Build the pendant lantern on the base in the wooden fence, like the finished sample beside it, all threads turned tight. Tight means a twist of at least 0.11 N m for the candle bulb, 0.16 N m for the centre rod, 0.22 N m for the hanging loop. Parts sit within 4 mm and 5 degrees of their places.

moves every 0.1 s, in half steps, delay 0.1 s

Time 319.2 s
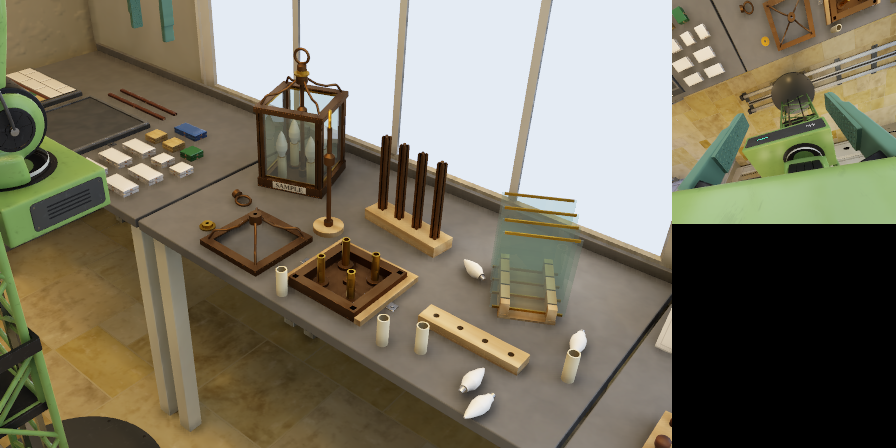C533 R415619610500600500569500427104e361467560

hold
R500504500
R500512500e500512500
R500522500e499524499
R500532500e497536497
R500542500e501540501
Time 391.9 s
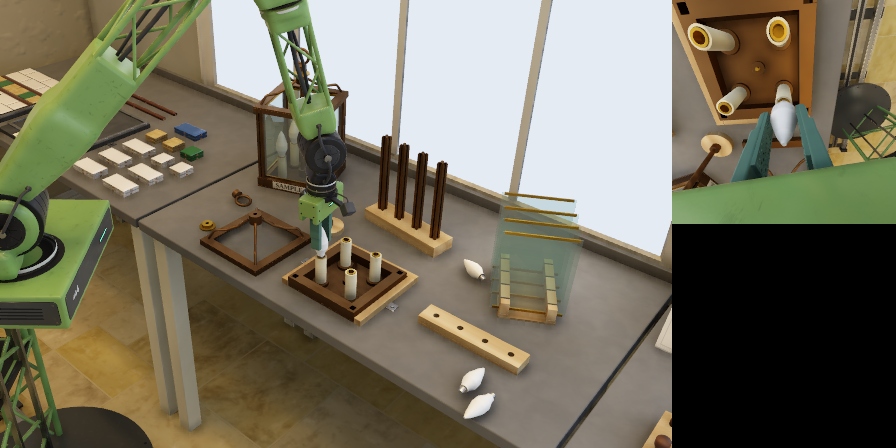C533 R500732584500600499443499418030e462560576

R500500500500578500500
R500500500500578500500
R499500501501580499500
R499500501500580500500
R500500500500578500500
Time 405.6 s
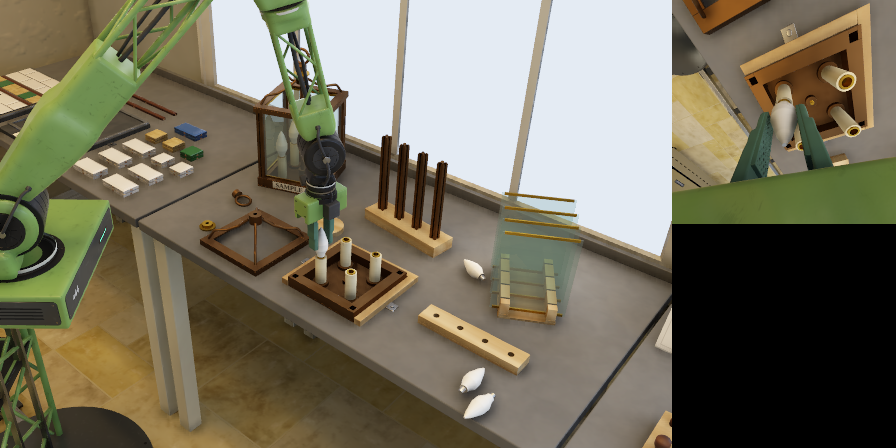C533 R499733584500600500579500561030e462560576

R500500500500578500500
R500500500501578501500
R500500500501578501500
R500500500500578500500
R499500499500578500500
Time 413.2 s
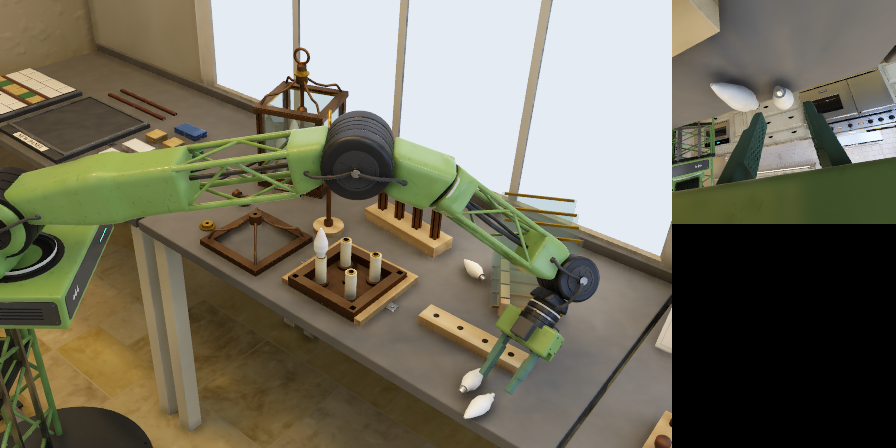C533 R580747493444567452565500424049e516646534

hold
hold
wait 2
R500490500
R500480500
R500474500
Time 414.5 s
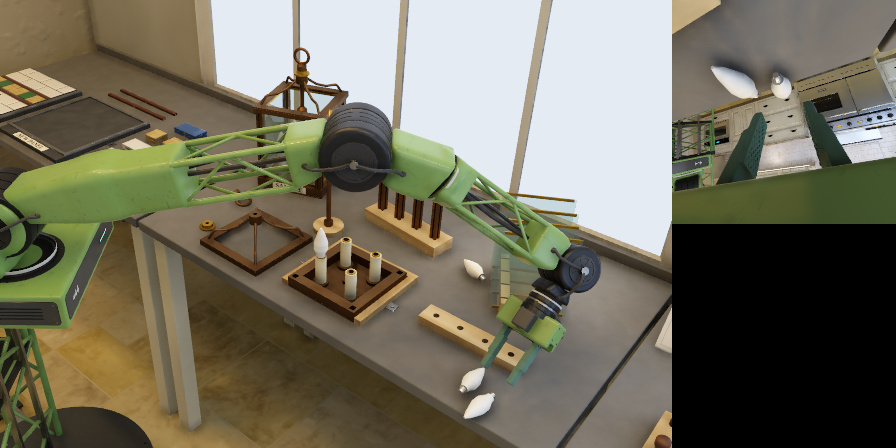C533 R580742493444567452565500424049e515643534

B487511486
B475521472
B466529462
B463530459
B467525464
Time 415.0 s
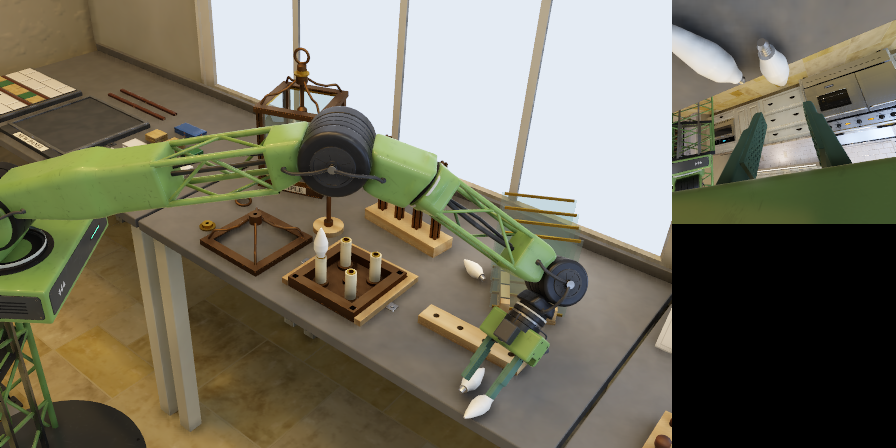C533 R566742484440567456559500420049e504643529

B477516475
B490506489
hold
hold
hold
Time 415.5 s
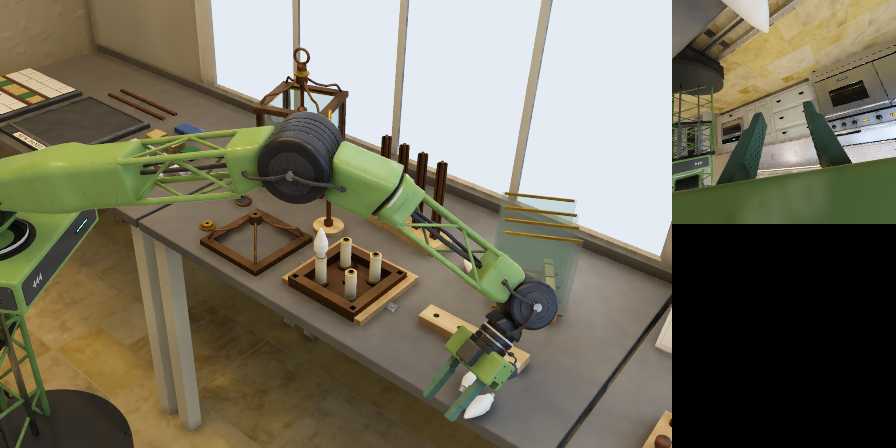C533 R550742474437567461553500415049e492643524

hold
hold
R501502501502508493500
R503504506503518483500
R505504509505532473500
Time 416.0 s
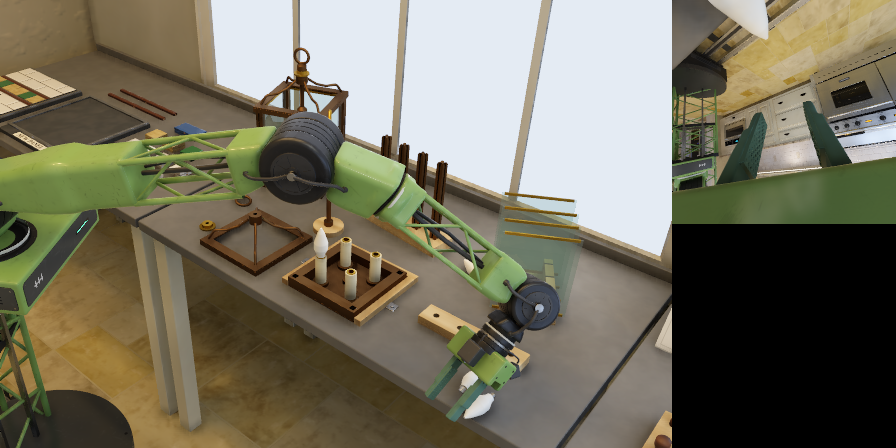C533 R550742474438570464550499413049e492642523

R508506511508542465500
R510508510509550463500
R511506512511556465500
R514506512512560469500
R513502510512560472500
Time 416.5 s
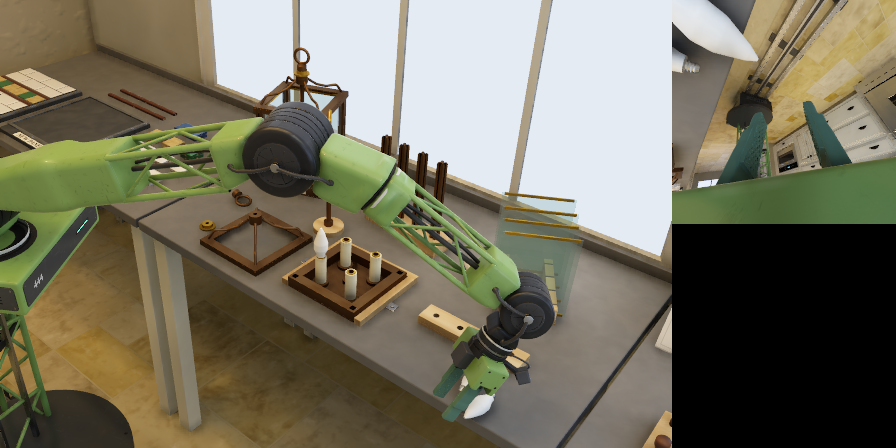C533 R553744477453588493508496400049e487634515

R514504512512562475500
R514502512512564478500
R513500510515564480500
R513500510514566483500
R514500509516566488500
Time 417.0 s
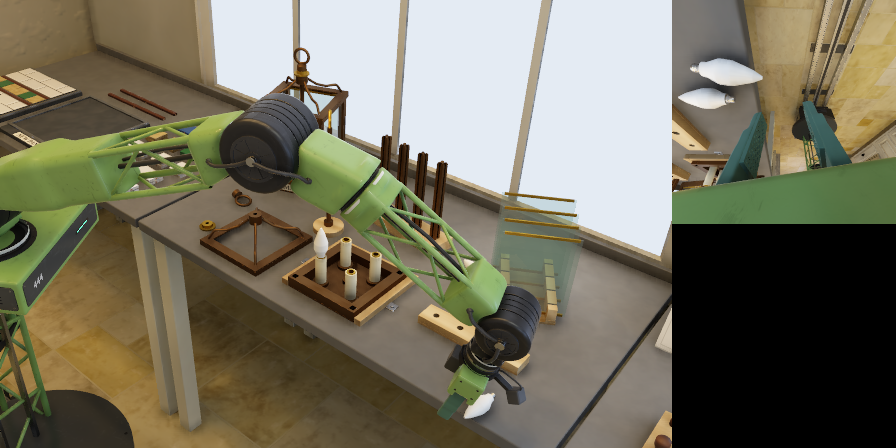C533 R556745480477594523452510413049e480626504

R514498509516566490500
R514498506516566493500
R514498506516566496500
R513498504518566499500
R514496506520566500500
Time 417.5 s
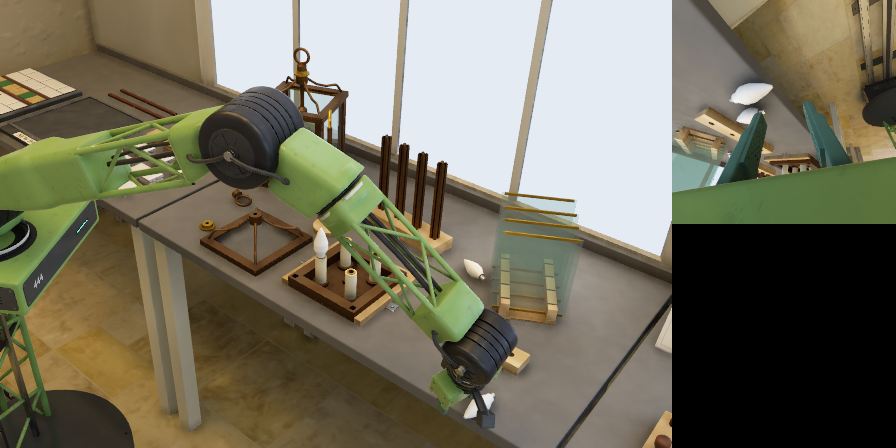C533 R560744482503591542412522458049e474620497

R514498503520566503500
R513498502518564505500
R513498502520564506500
R513496502521564507500
R511498500521562507500
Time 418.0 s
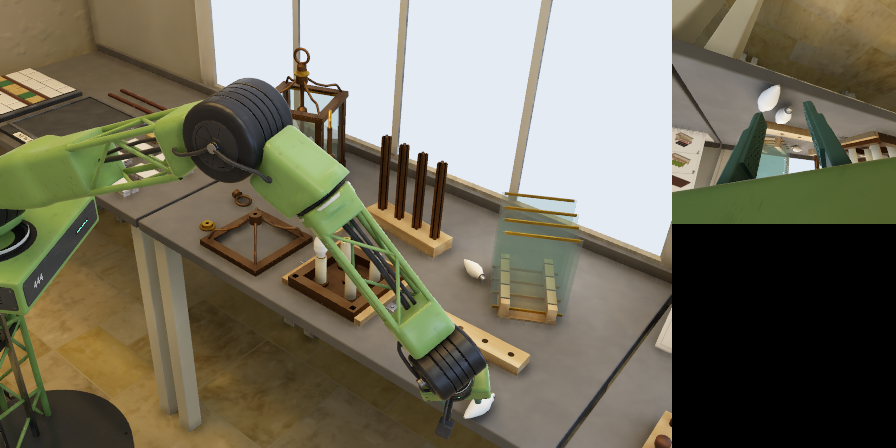C533 R564744483528583549404520521049e469615493

R511500500521560507500
R513504502521560510500
R516508502521556510500
R515510505515542507500
R511512506510528504500
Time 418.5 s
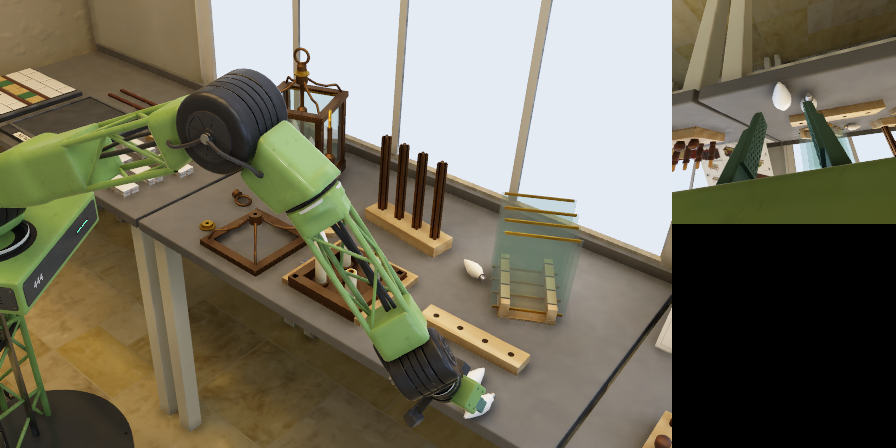C533 R567745484547577544429504570049e468612492

R508508506506514503500
R503504503
hold
hold
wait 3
R511516509
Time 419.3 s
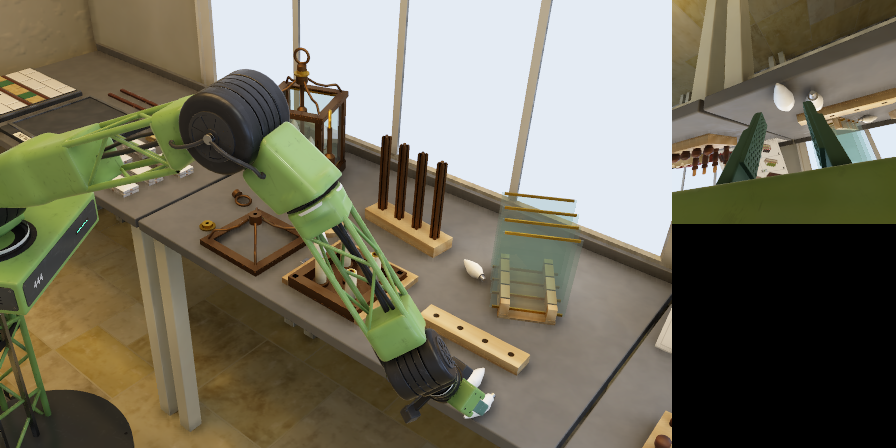C533 R569746484549576542435500576049e468612493

R521530519500498500500
R526542525
R526538522
R521534519
R515524513
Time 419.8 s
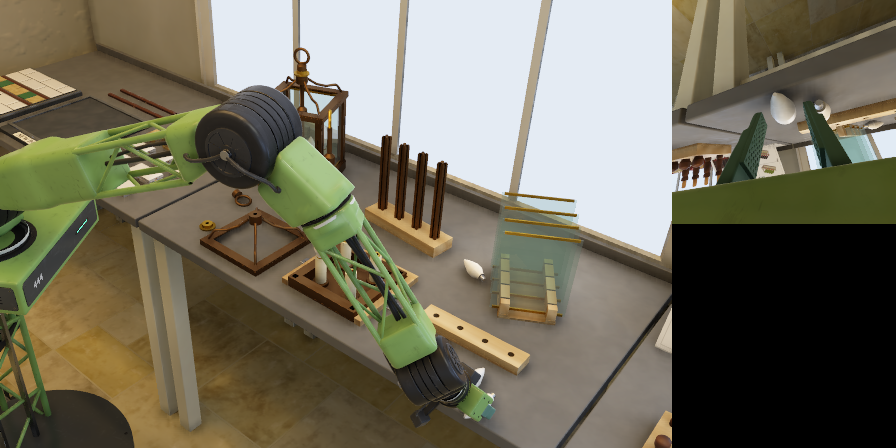C533 R574755489548576543434500575049e473619495

R508508506
R501504501
hold
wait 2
R500500500500500500479
hold
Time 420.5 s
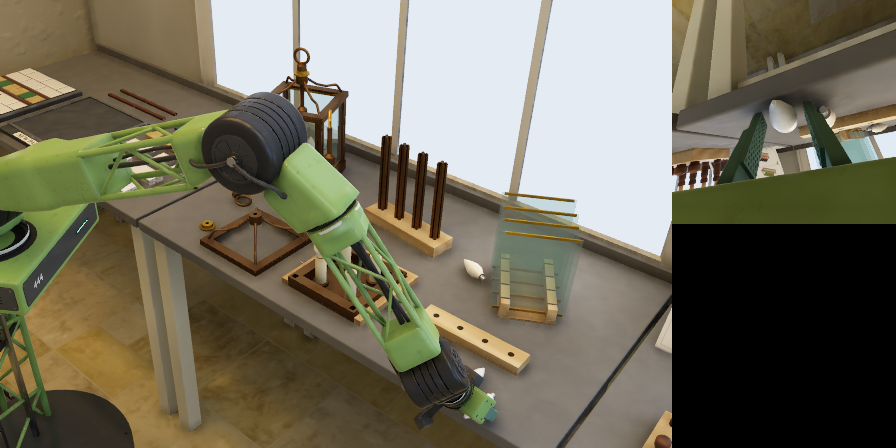C533 R576757490549576542434500576049e475622496

hold
hold
hold
hold
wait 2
R499480501499500499500
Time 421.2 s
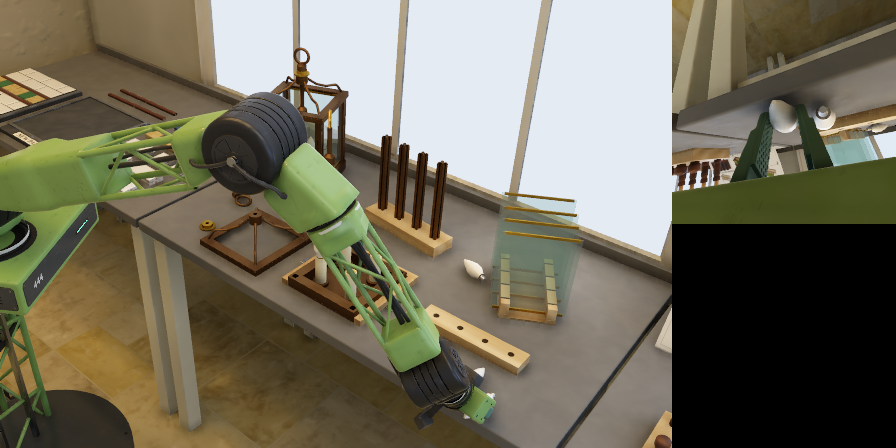C533 R576757490549576542434500576031e475622496

R497462506497496497500
R490446521492480491500
R482444536485464484500
R471446553479452478500
R466452563476444476500
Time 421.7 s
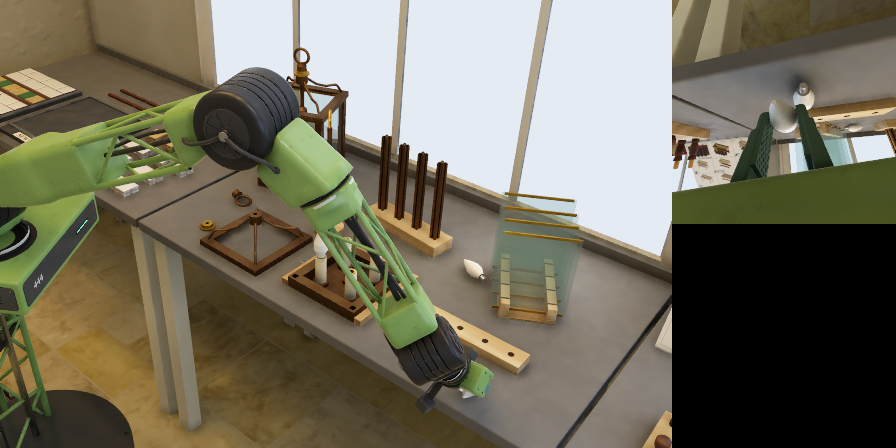C533 R573745496548576545422512562031e472614499

R463462566476440476500
R465466564478440474500
R466468566479440473500
R465472567479438473500
R462474567481438471500
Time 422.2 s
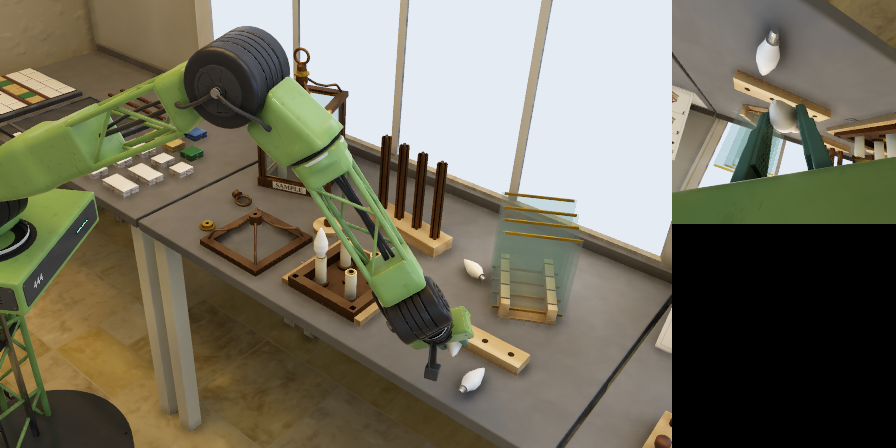C533 R563736514540576552410542508031e468601508

R463474566484440471500
R462478567485440470500
R463482566486440469500
R463482569486440469500
R463484569488440467500
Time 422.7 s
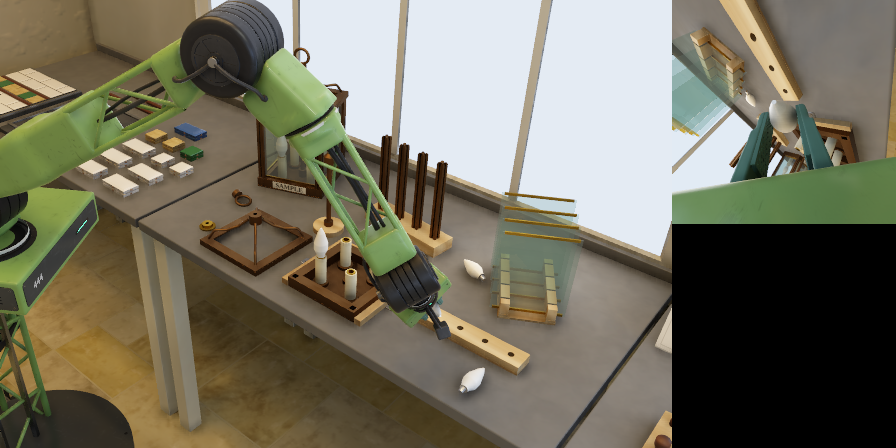C533 R554729532529574560436562455031e466593517

R462484567489440466500
R462488567489440466500
R462490570492440466500
R461490569495440466500
R462490567496440465500
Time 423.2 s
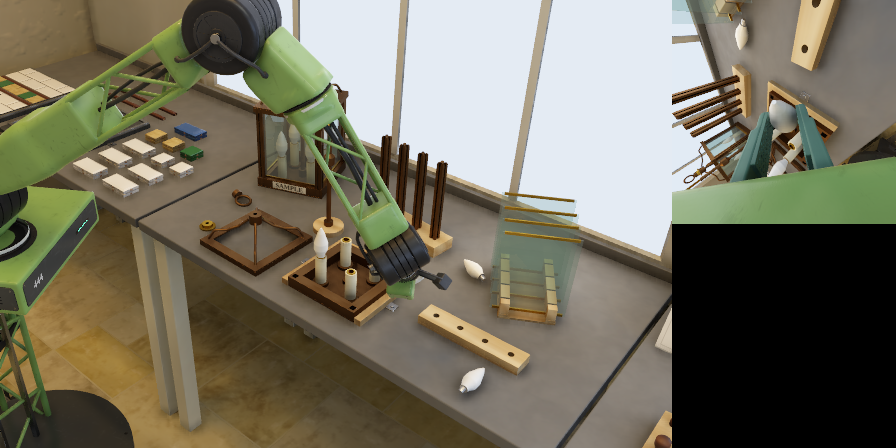C533 R543726550518573566492568427031e465587526

R462490567496442465500
R462492567498442463500
R461492566501442463500
R461492566501442463500
R462492567502442462500
